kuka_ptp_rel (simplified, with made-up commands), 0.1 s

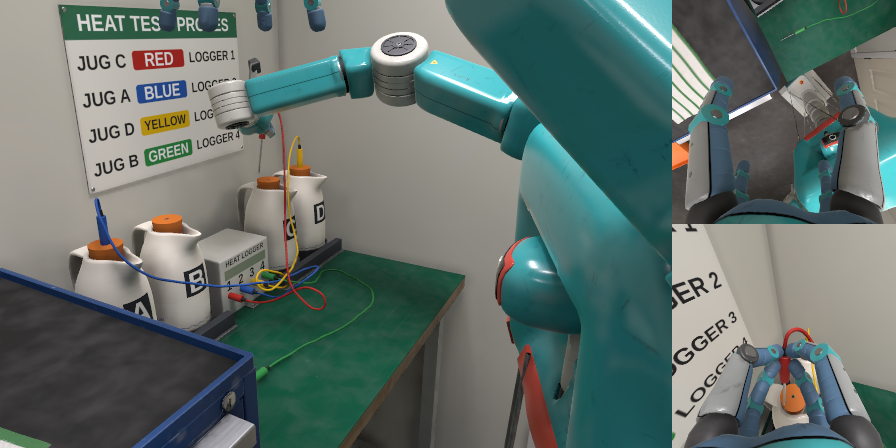R joints 100 60 -109 64 45 -97 -112, 591 -601 361, 8 -97 -25, -64 15 -76, 12, tips 0 -10 122, 11 0 122, 0 16 122, -14 0 123. L joints 145 9 -114 22 -23 115 -45, 418 -37 543, 0 0 -100, 0 -100 0, 126, tips 0 73 123, 73 0 123, 0 -73 123, -73 0 123. Torso joints 413. Base. Camera 230 468 532, 18 -92 -34, -98 -19 0

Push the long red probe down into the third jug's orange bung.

R: PTP_REL {A1 -0.08, A2 -0.37, A3 -0.56, A4 -0.76, A5 -0.41, A6 0.32, A7 -1.89}
R: GRIP(0.4)
L: PTP_REL {A1 0.00, A2 -0.05, A3 0.00, A4 -0.08, A5 0.00, A6 0.04, A7 0.00}
